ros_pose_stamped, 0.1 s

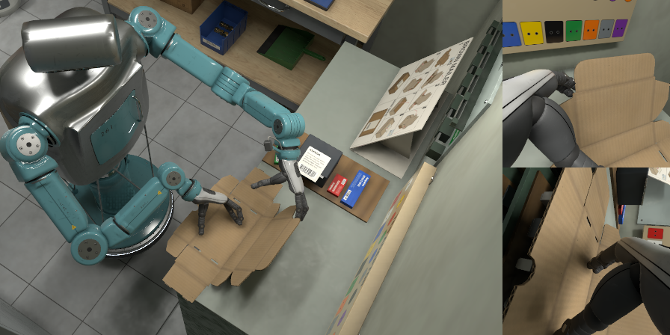R 556 -61 866, 54 -44 -72, 62 79 -2, 96, tips 16 -10 123, 18 102 125, 4 104 125. L 673 22 1002, -19 -69 -70, -98 12 15, 96, tips 15 28 114, 21 -122 114, 4 -121 116. Base. Camera 815 -506 2209, -19 43 -88, 85 52 8
right_pose: {position: {x: 0.5564, y: -0.0613, z: 0.8659}, orientation: {x: 0.298, y: 0.877, z: -0.133, w: 0.353}}
right_gripper: {position: 0.0960}
right_thumb: {thumb_x: 0.0156, thumb_y: -0.0104, thumb_z: 0.1234}
right_index: {index_x: 0.0176, index_y: 0.1020, index_z: 0.1251}
right_middle: {middle_x: 0.0040, middle_y: 0.1042, middle_z: 0.1254}
left_pose: {position: {x: 0.6734, y: 0.0223, z: 1.0018}, orientation: {x: 0.631, y: -0.673, z: 0.201, w: 0.330}}
left_gripper: {position: 0.0960}
left_thumb: {thumb_x: 0.0146, thumb_y: 0.0277, thumb_z: 0.1137}
left_index: {index_x: 0.0208, index_y: -0.1216, index_z: 0.1140}
left_middle: {middle_x: 0.0040, middle_y: -0.1214, middle_z: 0.1159}
base: {forward: 0.0000, left: 0.0000, turn_left: 0.000}

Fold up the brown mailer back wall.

right_pose: {position: {x: 0.5563, y: -0.0614, z: 0.8658}, orientation: {x: 0.298, y: 0.877, z: -0.133, w: 0.353}}
right_thumb: {thumb_x: 0.0154, thumb_y: -0.0107, thumb_z: 0.1241}
right_index: {index_x: 0.0256, index_y: 0.1062, index_z: 0.1241}
right_middle: {middle_x: 0.0041, middle_y: 0.1044, middle_z: 0.1253}
left_pose: {position: {x: 0.6734, y: 0.0222, z: 1.0018}, orientation: {x: 0.631, y: -0.673, z: 0.201, w: 0.330}}
left_thumb: {thumb_x: 0.0152, thumb_y: 0.0279, thumb_z: 0.1135}
left_index: {index_x: 0.0229, index_y: -0.1207, index_z: 0.1146}
left_middle: {middle_x: 0.0039, middle_y: -0.1213, middle_z: 0.1159}
base: {forward: -0.0001, left: 0.0001, turn_left: 0.000}
